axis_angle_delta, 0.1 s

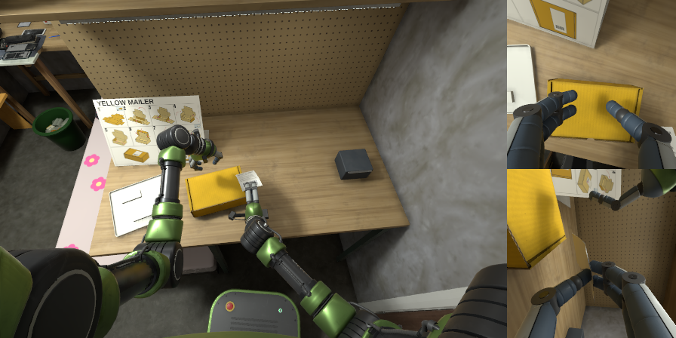R 510 45 168, 97 17 -14, 13 5 99, 0, tips 0 -7 144, 12 5 147, -12 5 146. L 595 218 170, 16 6 -98, 35 -94 0, 40, tips 0 29 146, 12 -28 147, -12 -28 147. Base. Camera 101 5 974, 51 4 -86, 7 -100 0

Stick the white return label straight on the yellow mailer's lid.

right position: -0.8 7.1 -0.5; rotation: -0.40 0.88 0.25 1.4; thumb: 0.0 1.6 -0.9; index: 0.0 -1.5 -0.8; middle: 0.0 -1.4 -0.7
left position: 0.0 0.0 0.0; thumb: 0.0 0.0 0.0; index: 0.0 0.0 0.0; middle: 0.0 0.0 0.0
base: 0.0 0.0 0.0
